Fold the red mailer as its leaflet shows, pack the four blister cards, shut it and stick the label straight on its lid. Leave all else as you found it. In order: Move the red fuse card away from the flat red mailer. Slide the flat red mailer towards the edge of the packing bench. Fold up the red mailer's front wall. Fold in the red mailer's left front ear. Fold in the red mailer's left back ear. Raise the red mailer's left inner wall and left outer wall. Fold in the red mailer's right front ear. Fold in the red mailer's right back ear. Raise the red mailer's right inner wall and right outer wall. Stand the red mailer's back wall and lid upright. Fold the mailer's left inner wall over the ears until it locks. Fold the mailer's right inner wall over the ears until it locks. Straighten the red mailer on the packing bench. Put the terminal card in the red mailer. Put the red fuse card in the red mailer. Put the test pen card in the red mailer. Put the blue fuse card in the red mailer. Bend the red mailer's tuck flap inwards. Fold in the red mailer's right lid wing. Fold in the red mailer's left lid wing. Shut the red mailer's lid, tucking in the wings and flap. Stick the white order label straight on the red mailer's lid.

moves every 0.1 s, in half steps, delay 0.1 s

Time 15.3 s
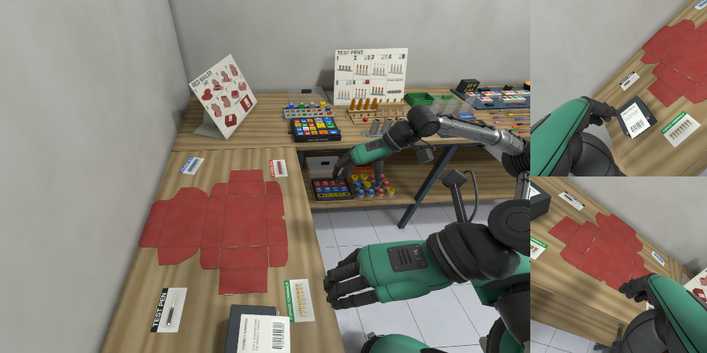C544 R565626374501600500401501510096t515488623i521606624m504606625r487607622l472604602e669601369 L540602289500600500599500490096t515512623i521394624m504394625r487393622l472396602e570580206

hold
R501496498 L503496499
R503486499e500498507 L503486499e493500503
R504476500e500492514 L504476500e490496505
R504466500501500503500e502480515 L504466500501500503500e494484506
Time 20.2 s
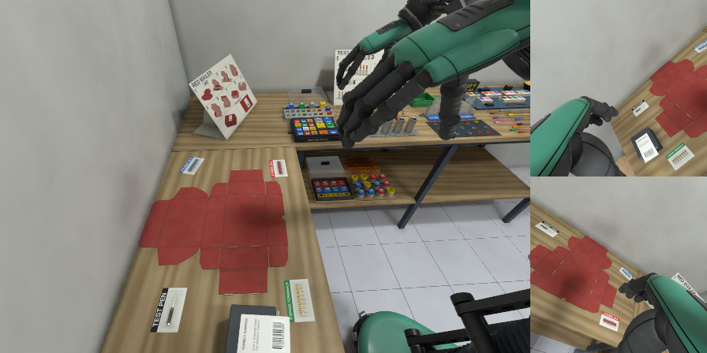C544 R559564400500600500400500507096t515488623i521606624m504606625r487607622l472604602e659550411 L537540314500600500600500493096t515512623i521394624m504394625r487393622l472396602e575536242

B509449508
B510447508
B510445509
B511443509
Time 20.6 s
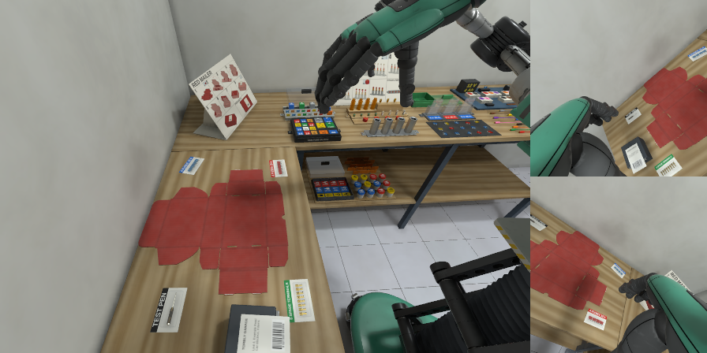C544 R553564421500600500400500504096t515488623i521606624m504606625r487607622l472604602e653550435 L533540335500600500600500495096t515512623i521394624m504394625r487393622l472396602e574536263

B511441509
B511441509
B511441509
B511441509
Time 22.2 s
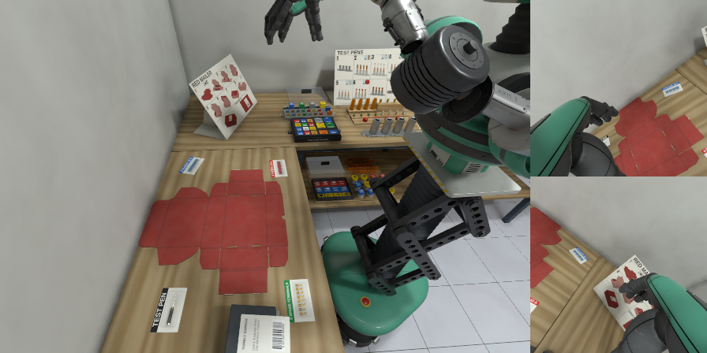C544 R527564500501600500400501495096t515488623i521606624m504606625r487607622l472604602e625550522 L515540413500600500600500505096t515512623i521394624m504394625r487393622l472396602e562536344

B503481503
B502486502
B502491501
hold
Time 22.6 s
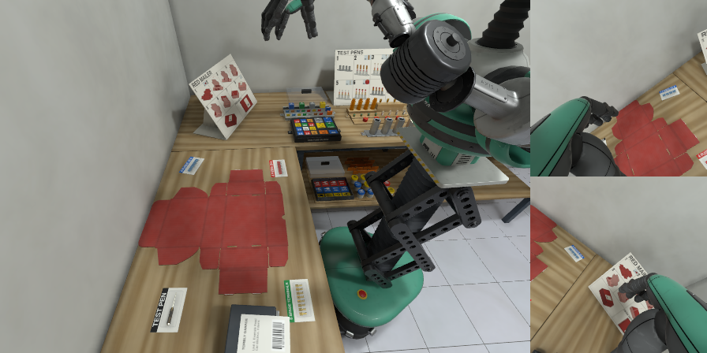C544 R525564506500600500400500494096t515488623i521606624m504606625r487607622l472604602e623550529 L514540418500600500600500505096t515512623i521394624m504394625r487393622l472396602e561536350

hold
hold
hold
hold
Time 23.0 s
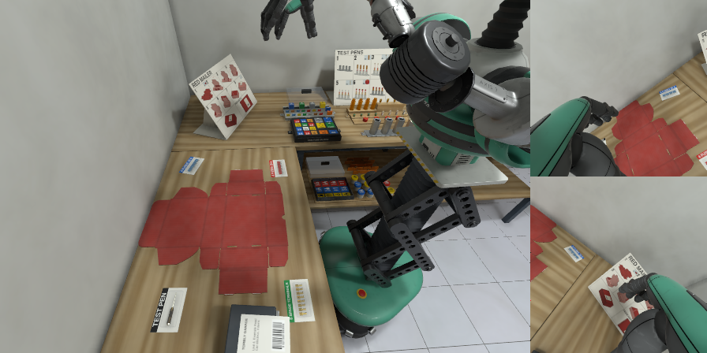C544 R525564505500600500400500494096t515488623i521606624m504606625r487607622l472604602e623550529 L514540417500600500600500505096t515512623i521394624m504394625r487393622l472396602e561536350

hold
hold
hold
hold
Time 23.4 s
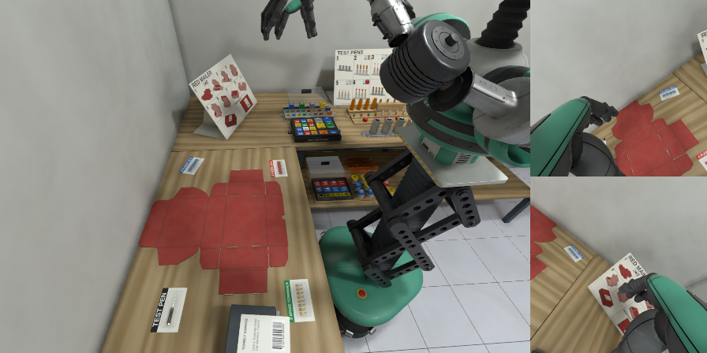C544 R525564506500600500400500494096t515488623i521606624m504606625r487607622l472604602e623550529 L514540418500600500600500505096t515512623i521394624m504394625r487393622l472396602e561536350

hold
Li499500500m500507500r500502500
Li497500500m500533494r500520501l501508504
Li495500500m501555473r501552487l503537506
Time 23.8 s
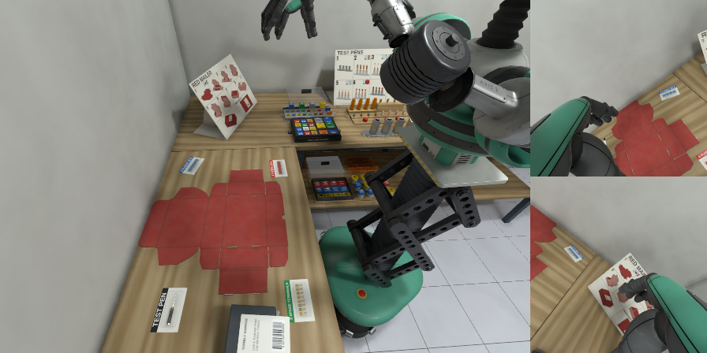C544 R525564506500600500400500494096t515488623i521606624m504606625r487607622l472604602e623550529 L514540418500600500600500505096t515512623i520394624m504405625r487399622l472397603e561536350

Li495500500m502551457r502562457l507561486
Lm502528460r502542447l506554460
Lr502514461l505527455
Lm501503492r501502487l501504473
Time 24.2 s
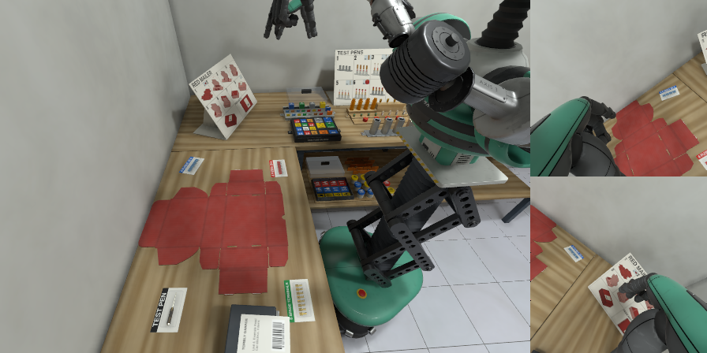C544 R525564506500600500400500494096t515488623i521606624m504606625r487607622l472604602e623550529 L514540418500600500600500505072t515512623i515395624m506456579r490460571l479462572e561536350

Lm500501495r500500498l500500491
Lr500500498
R501502498t500502501i500498501m500498500r500498500l500499501 L499502497r500499497l500500498
R499512490t500507501i500493501m500492500r500492500l500495503 L495516485r500500498e500500474
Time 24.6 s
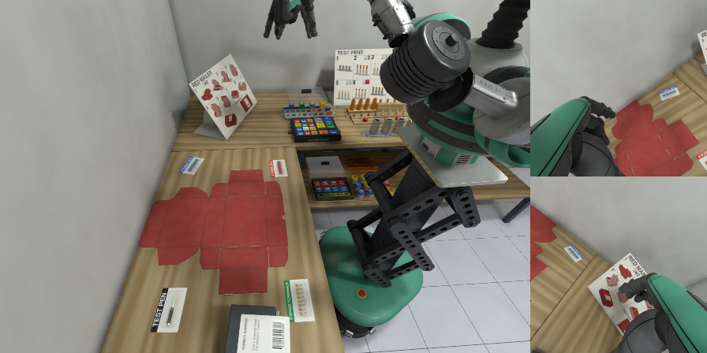C544 R525564506500600500400500494096t515488623i521605624m504606625r487606622l472604602e623550529 L514540418500600500600500505072t515512623i515395624m506457575r490460568l479462562e561537350

R497524479t500511501i500489501m500488500r500488500l500492504 L490532470r500500498l500500498e500496455
R494532472t500513500i500487500m500488500r500488500l501492504 L488538459501500498500l500500498e503496443
R494534472t500512500i500489500m500488500r500488500l501492504 L486540458e504496444
R495534474t500512500i500489500m500488500r500488500l500492503 L485540460499500497500e508492449
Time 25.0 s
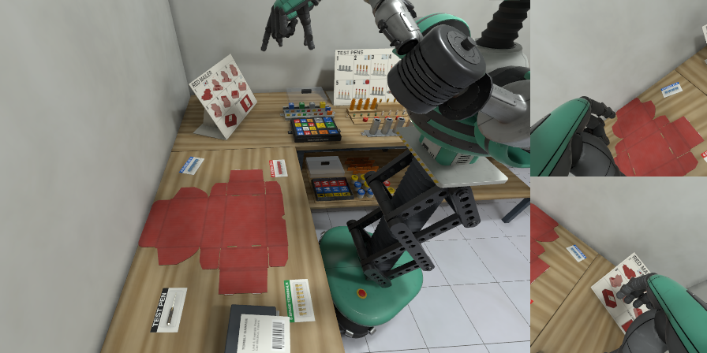C544 R524571501501600500400501494073t515503624i521590625m504592625r488592622l472595607e623550529 L511549410501600500600499505072t515512623i515395624m506457575r490460566l479461560e562536339

R496534476t500507500i500495500m500489500r500489500l500491502 L488540462499500497500e509496451
R496534476t500506500i500495500m500495500r500495500l500492501 L488542462
R494532475500498500500t500501500i500499500m500500499r500497500l500494500 L487540461501500498500
R493532474t500511500i500494500m500498500 L485542460
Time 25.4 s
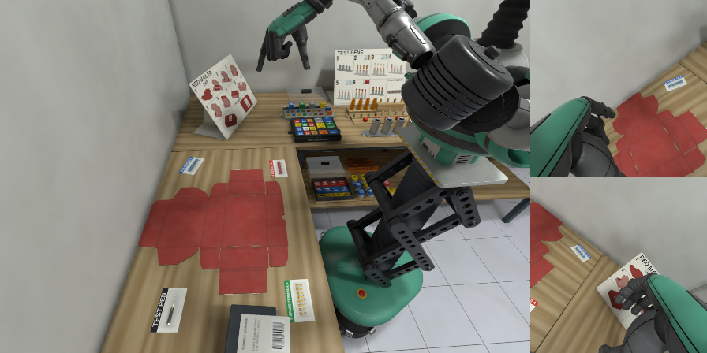C544 R523578495501600500400501494057t515511624i521583625m504583625r488582622l473584609e622551529 L509558402502600500600498505072t515512623i515395624m506457575r490460566l478461560e563538329

R494534472t500501500i500499500m500498500 L487542461499500497500
R495534474t500507500i500496500 L487540461
R496534476t500497500i500499500 L487540461
R496532476t500498500 L488540462501500498500
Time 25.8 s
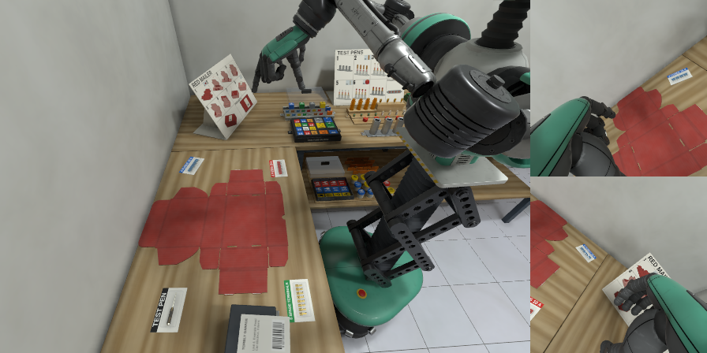C544 R521586490501600500400501494049t515516624i521580626m504581625r488581622l472583609e620552529 L505567393503600500600497505072t515512623i515395624m506457575r490460566l478461560e563544321

R497532475i500501500 L488542462
R494534475 L488542459499500497500
R494534475 L487540461
R494534475499498502500 L488542462
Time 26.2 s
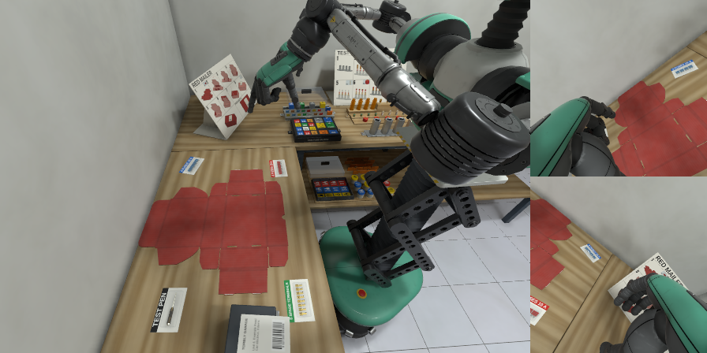C544 R520593484501600500400501494052t515513624i521580625m504581625r488581622l472583609e617555529 L503576385505600500600495505072t515512623i515395624m506457575r490460566l478461560e565550314

R494532475 L488542462501500498500
R495532474 L488542462
R497534475 L487540461
R496534476 L487540461499500497500
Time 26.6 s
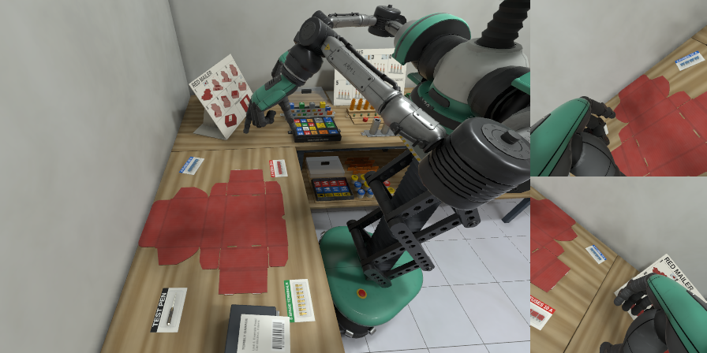C544 R519601479500600500400500493052t515513624i521580625m504581625r488581622l472583609e613559529 L500585376506600501600494505072t515512623i515395624m506457575r490460566l478461560e568555308

R494532475 L487542461
R494532475 L487542461
R494534475 L489542460
R494534475 L488540462501502498500
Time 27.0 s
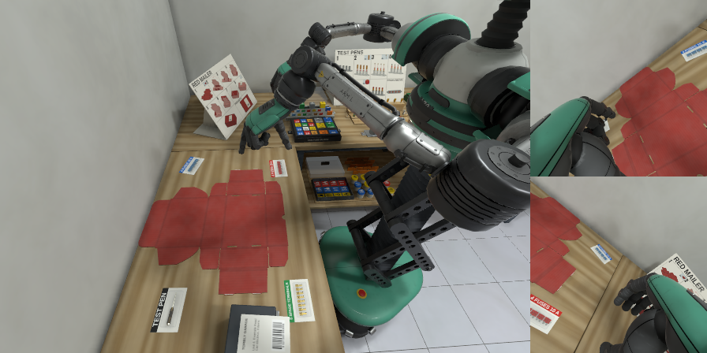C544 R518608473500600500400500493053t515513624i521580625m504581625r488581622l472583609e609565528 L497595368507600500600493505072t515512623i515395624m506457575r490460566l478461560e571560303

R495532474 L488540462
R497532475 L487542461499500497500
R496534476 L487542461
R495534478 L488542462
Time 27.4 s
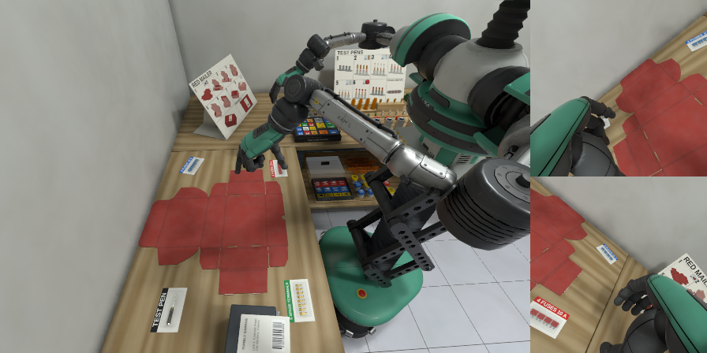C544 R517616468500600500400500493053t515513624i521580625m504581625r488581622l472583609e605572527 L494604359509600500599491504072t515512623i515395624m506457575r490460566l478461560e573564299

R493534477 L488540462501500498500
R496536476500498500500 L487542461
R496534476 L487542461e513508487
R496534476 L488542462498500499500
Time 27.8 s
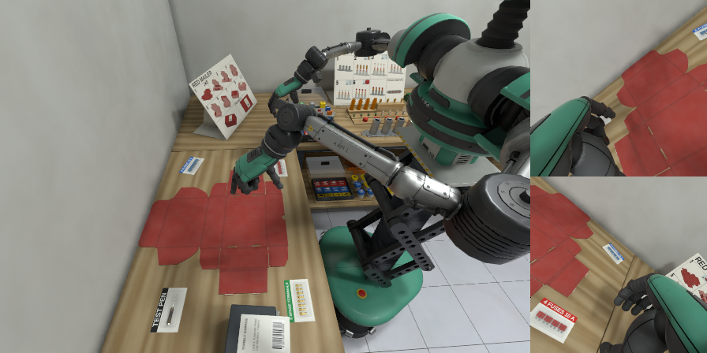C544 R515624463500600500400500492053t515513624i521580625m504581625r488581622l472583609e601578524 L492613351510599501599490504072t515512623i515395624m506457575r490460566l478461560e576567296

R497536479 L487540464
R497536479 L487544464501500498500
R497536479 L487544464501500498500
R496536481 L485544467
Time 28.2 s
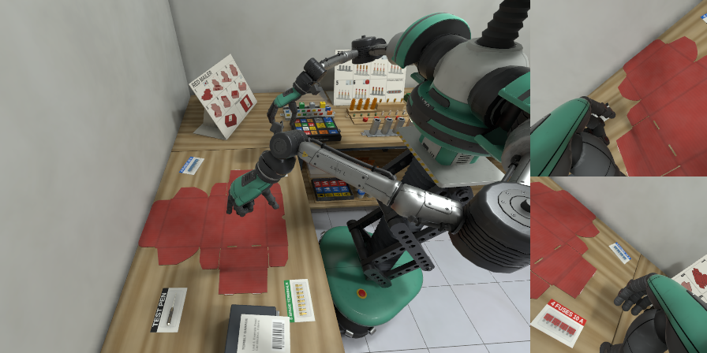C544 R515632458500600500400500492053t515513624i521580625m504581625r488581622l472583609e599584522 L489623343512599501599488504072t515512623i515395624m506457575r490460566l478461560e578570295

R497536482 L483546471
R497538482 L482546472
R497538482 L484548473
R497538482 L483548475500500500500
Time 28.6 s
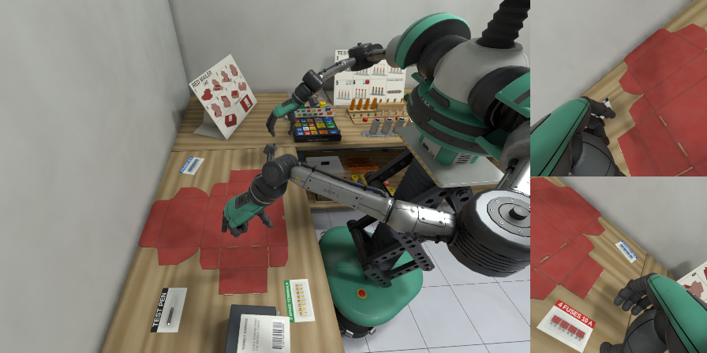C544 R514640454500600500400500492053t515513624i521580625m504581625r488581622l472583609e597590519 L485633337512599501599488504072t515512623i515395624m506457575r490460566l478461560e578574296

R498538485 L480550478
R499538483 L481550481
R499540483 L481550481e490514515
R497542482 L478556479e486516522
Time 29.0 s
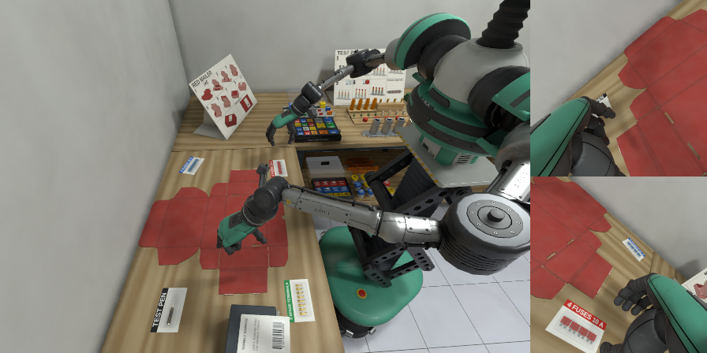C544 R513649450500600500400500492053t515513624i521580625m504581625r488581622l472583609e596595516 L481644332512599501599488504072t515512623i515395624m506457575r490460566l478461560e576578299

R497546479 L476560478
R497540482 L478554482
R498532487e494512491 L483542485
R500516493 L491520492
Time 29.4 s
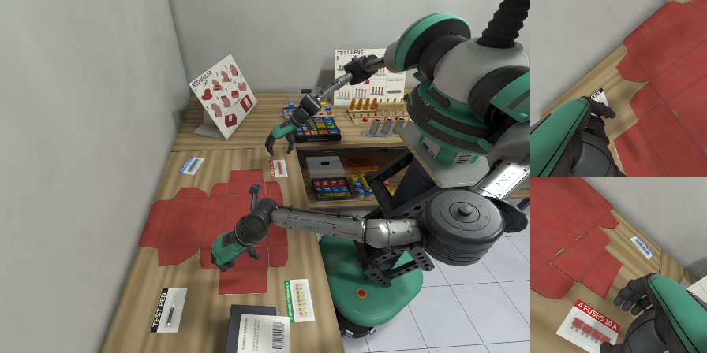C544 R513658447500600500400500492053t515513624i521580625m504581625r488581622l472583609e594600512 L476656328512599501599488504072t515512623i515395624m506457575r490460566l478461560e573583305

R501504498 L499506497
hold
hold
hold
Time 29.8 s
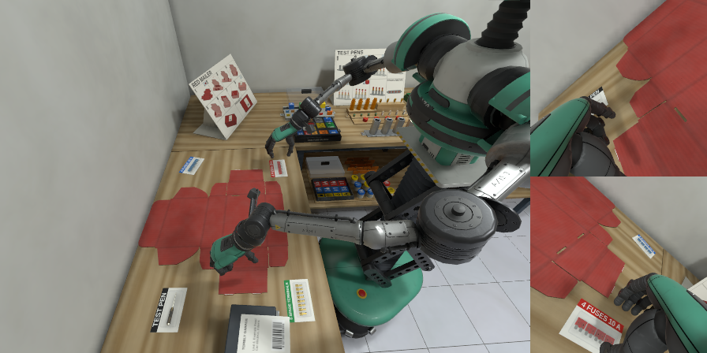C544 R513658446500600500400500492053t515513624i521580625m504581625r488581622l472583609e594600512 L476657328512599501599488504072t515512623i515395624m506457575r490460566l478461560e573584305

hold
hold
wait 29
R500526504
R500554507
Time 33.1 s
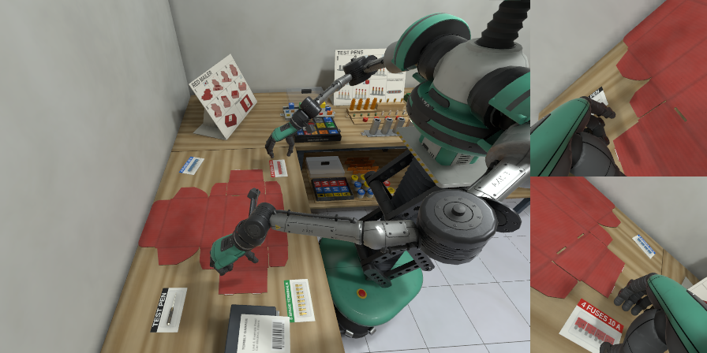C544 R513660447500600500400500492053t515513624i521580625m504581625r488581622l472583609e594601512 L476657328512599501599488504072t515512623i515395624m506457575r490460566l478461560e573583305

R501566506500498500500
R501562503
R502544501
R502524501
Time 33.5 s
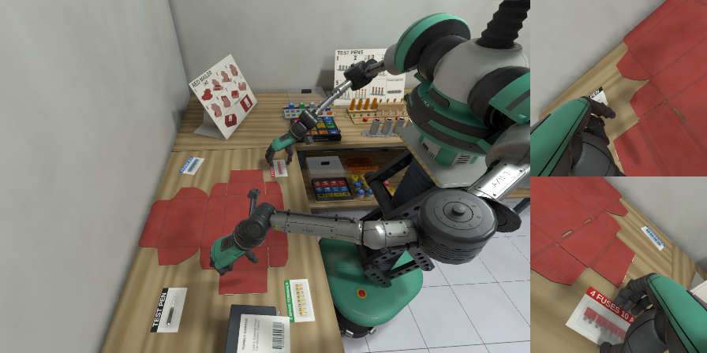C544 R513673448500600500400500491053t515513624i521580625m504581625r488581622l472583609e596605509 L476657328512599501599488504072t515512623i515395624m506457575r490460566l478461560e573584305

R500516500
R501514498
R500508500
R502508501
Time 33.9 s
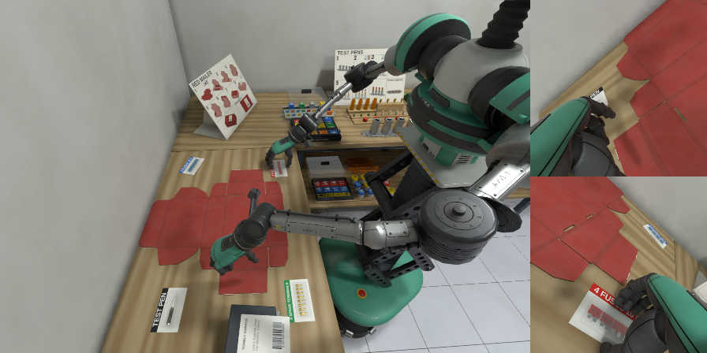C544 R513675448499600500400499491052t515513624i521580625m504580625r488581622l472583609e596606509 L476657328512599501599488504072t515512623i515395624m506457575r490460566l478461560e573583305

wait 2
R502504501t500502500i500498500m500498501r500498500l500497500
R502500501t500505500i500495500m500496500r500495500l500494500
Rt500505500m500495500r500495500
Rt500505500i500495500m500495500r500495500l500494500
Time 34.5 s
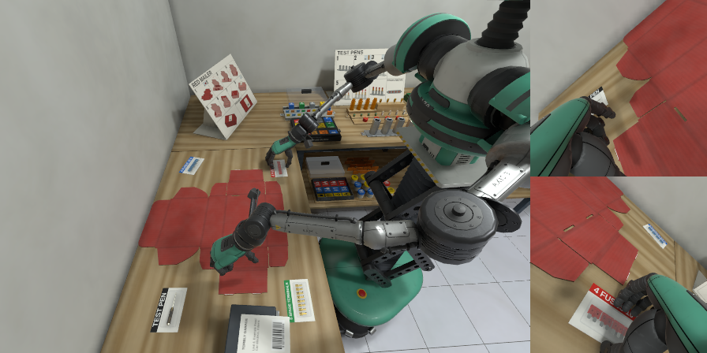C544 R513675448499600500400499491045t515517624i521576625m504577625r488577622l472578609e596606509 L476657328512599501599488504072t515512623i515395624m506457575r490460566l478461560e573584305

Rt500504500i500495500m500495500r500495500l500494500
R503500499t500504500m500495500r500495500l500495500
Rt500499500i500495500m500495500r500495500l500495500
Ri500495500m500500501r500495500l500495500
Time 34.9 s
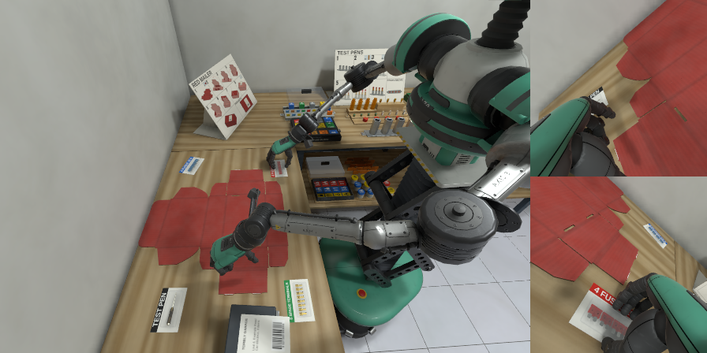C544 R513675447499600500400499491038t515519625i521572625m504572625r488571622l472571609e596606509 L476657328512599501599488504072t515512623i515395624m506457575r490460566l478461560e573584305

Ri500495500m500501500r500495500l500495500
Rt500501500i500499500m500499500r500496500l500498500
Rt500507499i500499499m500498499
Rt501512498i500497499m500496499
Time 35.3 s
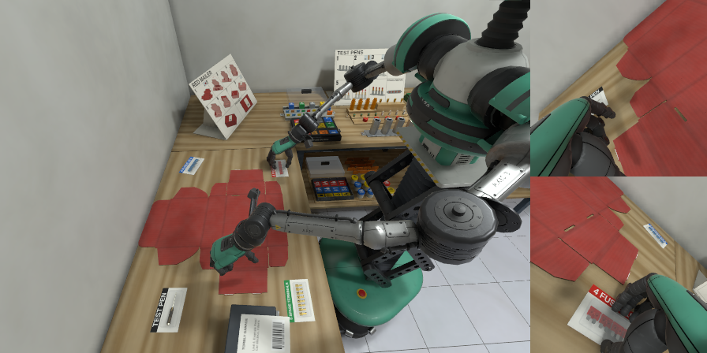C544 R513675447500600500400500491039t515517625i521570625m504571625r488567622l472567609e596606509 L476657328512599501599488504072t515512623i515395624m506457575r490460566l478461560e573584305

Rt501515498i500495499
Rt501513498
Ri500494499m500497500r500497499l501499500
Rt500512498
Rm500497499
hold
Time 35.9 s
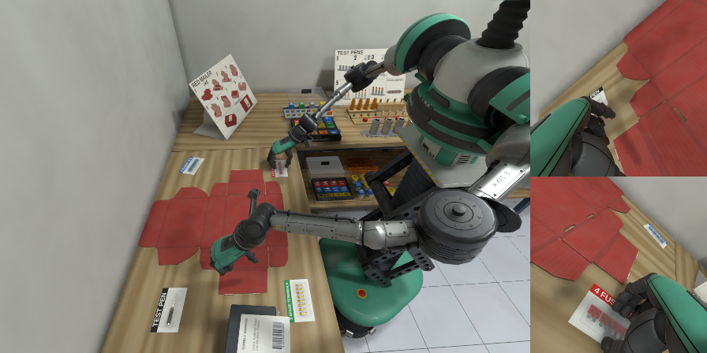C544 R513675447500600501400500491036t516519624i521570625m504569625r487567622l473566609e596606509 L476657328512599501599488504072t515512623i515395624m506457575r490460566l478461560e573584305

hold
R498480515
R494462532
R493468550
R494488562
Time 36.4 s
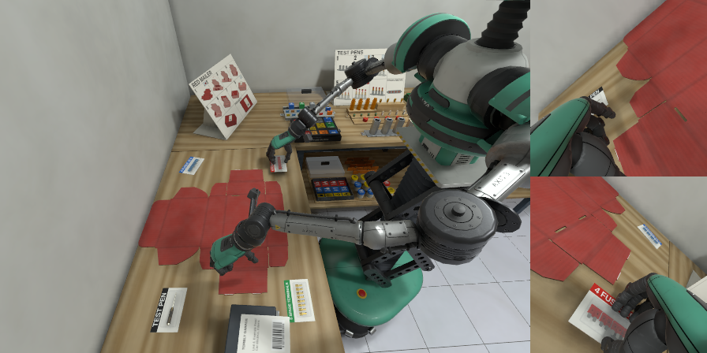C544 R512669454500600501400500491036t516519624i521570625m504570625r487567622l473566609e597601513 L476657328512599501599488504072t515512623i515395624m506457575r490460566l478461560e573584305

R492498570
R491500572
R489500571
R490502569
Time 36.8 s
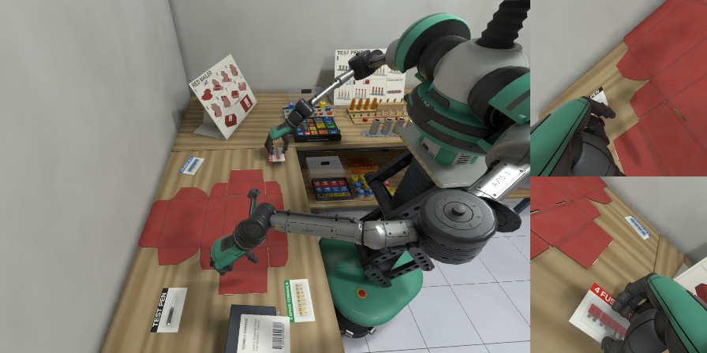C544 R510669469500600500400500491036t515520624i521570625m504570625r487565621l473566609e600594518 L476657328512599501599488504072t515512623i515395624m506457575r490460566l478461560e573584305

R492508554
R495518539
R499524521
R500522504
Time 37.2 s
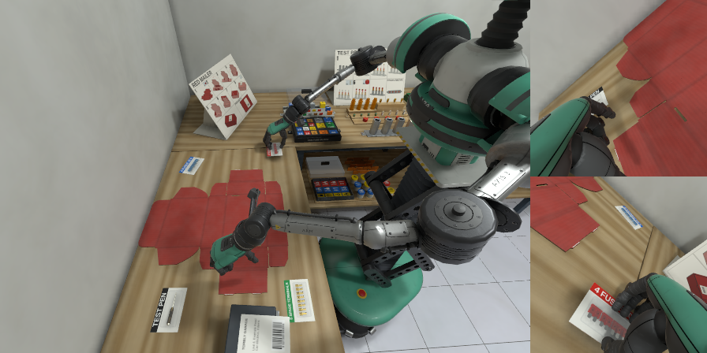C544 R509673478500600500400500491036t515520624i521570625m504570625r487565621l473566609e602593519 L476657328512599501599488504072t515512623i515395624m506457575r490460566l478461560e573584305

R501514498t499512498i500493499m500496499
Rr500501501
hold
hold
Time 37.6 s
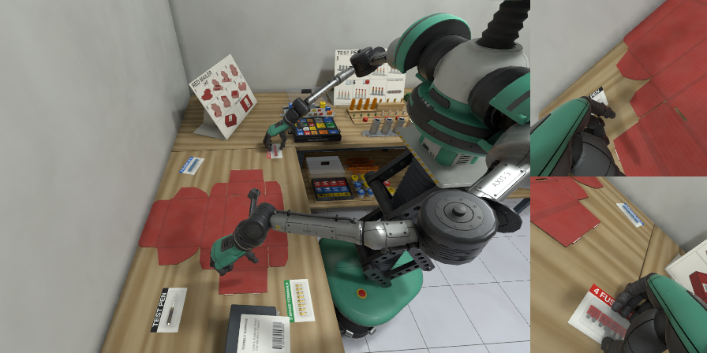C544 R509674478499600501400499491035t515519624i521569626m504569625r487565621l473566609e602594519 L476657328512599501599488504072t515512623i515395624m506457575r490460566l478461560e573584305

hold
R500500500t499510498i500495498m500498499
R500498500t500504500i500498500m500499500
R500498500t500499500i500501500m500501500r500501500
Rl500501500
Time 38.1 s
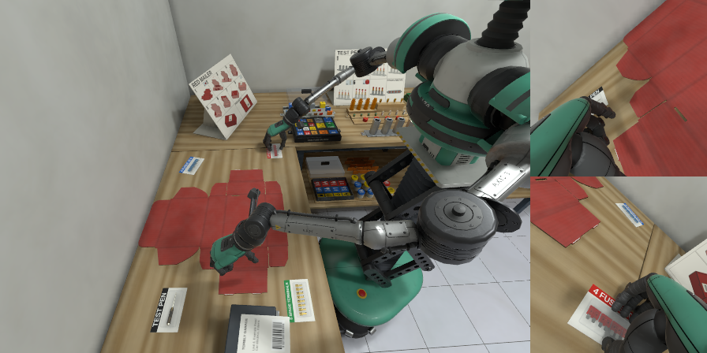C544 R509674478500600500400500491038t515518625i521571626m504570625r487566621l473567609e602593519 L476657328512599501599488504072t515512623i515395624m506457575r490460566l478461560e573584305

Rt500498500i500502500m500502500r500502499l500503500
Rt500498500i500503500m500503500r500503500l500504500
Rt500496500i500505500m500505500r500506500l500506500
R500492500t500491500i500511500m500510500r500514501l500516500 L500500500
R498452496t500487500i500515500m500515500r500518501l500520500e497470512 L498504499
